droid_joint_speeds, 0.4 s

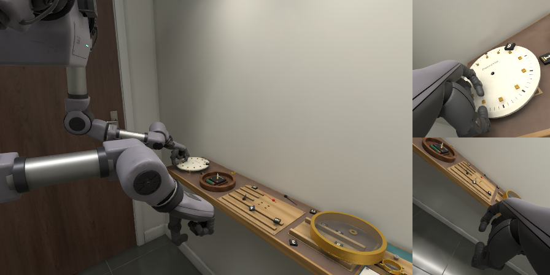R joints -34 20 125 23 -52 -11, 291 -300 109, 0 0 -100, 94 34 0, 8, tips 16 31 109, 23 65 110, 5 44 74, -11 40 66, -27 38 60. L joints -12 4 87 -23 -42 46, 404 349 17, 6 0 -100, -86 -51 -5, 9, tips 16 -28 108, 22 -61 109, 5 -43 74, -11 -40 65, -27 -37 59. Torso joints 661. Base. Camera 190 -717 466, 30 91 -28, 95 -31 0

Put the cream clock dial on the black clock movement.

[0.00, 0.00, 0.00, 0.00, 0.00, 0.00, 0.89, 0.000, -0.004, -0.001, 0.000, -0.009, 0.000, 0.000, 0.000, 0.000, 0.000, 0.000, 0.004, 0.001, 0.000, 0.002, 0.00, 0.00, 0.00, 0.00, 0.00, 0.00, 0.91, 0.000, -0.003, 0.003, 0.000, 0.000, 0.000, 0.000, 0.000, 0.000, 0.000, 0.000, 0.000, 0.000, 0.000, 0.000, 0.000, 0.000, 0.000, 0.000]
